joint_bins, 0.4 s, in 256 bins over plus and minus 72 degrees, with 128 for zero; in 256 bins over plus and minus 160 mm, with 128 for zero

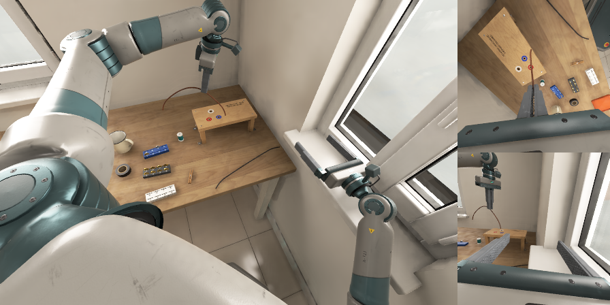R joints 12 7 -15 111 -121 47 -36, 644 18 999, 61 79 -7, 78 -62 -8, 128. L joints 87 56 -81 92 -104 106 -31, 625 480 1063, -2 26 -97, -90 -43 -10, 4. Torso joints 772. Camera 119 43 1490, 52 33 -79, 54 -84 0

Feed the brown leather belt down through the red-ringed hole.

128 128 128 128 128 128 128 255 129 128 124 121 121 127 99 3 128
